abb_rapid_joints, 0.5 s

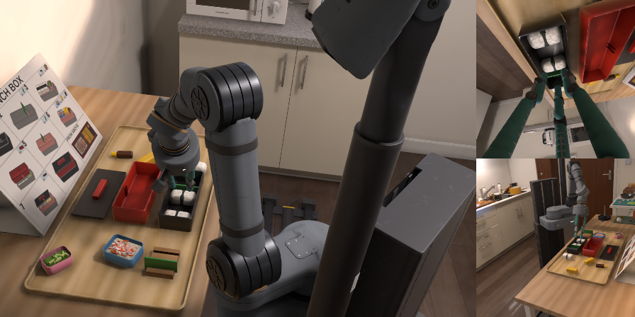R joints -71 87 10 126 -46 30 35, 454 -33 914, 28 -36 -89, 47 86 -20, 34. Torso joints 666. Base. Camera -215 601 1672, 50 -63 -59, -75 -66 7
MoveAbsJ [-71.2,87.1,10.3,126.0,-45.9,30.4,34.5], vmax, fine, tool0;
g_MoveTo 33.9;
Set_torso [666.2];
Set_base [0.0,0.0,0.0];

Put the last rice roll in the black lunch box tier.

MoveAbsJ [-50.7,85.9,9.5,121.7,-2.7,34.8,-11.2], vmax, fine, tool0;
g_MoveTo 53.9;
Set_base [0.0,0.1,0.0];
